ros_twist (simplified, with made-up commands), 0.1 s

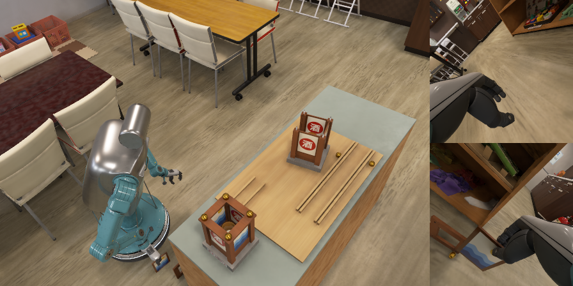R 211 -303 300, 0 0 -100, 64 -76 1, 0, tips 16 38 124, 21 53 125, 4 53 125. L 286 295 258, 3 2 -100, -81 -59 -3, 39, tips 15 -20 125, 21 -74 126, 4 -74 126. Base. Camera 688 -1115 2101, -5 69 -73, 99 -4 -10

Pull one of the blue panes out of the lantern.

right_twist: {linear: {x: 0.044, y: -0.004, z: -0.131}, angular: {x: 0.08, y: 0.03, z: 0.09}}
right_gripper: {position: 0.000}
right_thumb: {thumb_x: 0.000, thumb_y: 0.000, thumb_z: 0.000}
right_index: {index_x: 0.000, index_y: 0.000, index_z: 0.000}
right_middle: {middle_x: 0.000, middle_y: 0.000, middle_z: 0.000}
left_twist: {linear: {x: 0.000, y: 0.000, z: 0.000}, angular: {x: 0.00, y: 0.00, z: 0.00}}
left_gripper: {position: 0.039}
left_thumb: {thumb_x: 0.000, thumb_y: 0.000, thumb_z: 0.000}
left_index: {index_x: 0.000, index_y: 0.000, index_z: 0.000}
left_middle: {middle_x: 0.000, middle_y: 0.000, middle_z: 0.000}
cmd_vel: {linear: {x: 0.000, y: 0.000}, angular: {z: 0.00}}
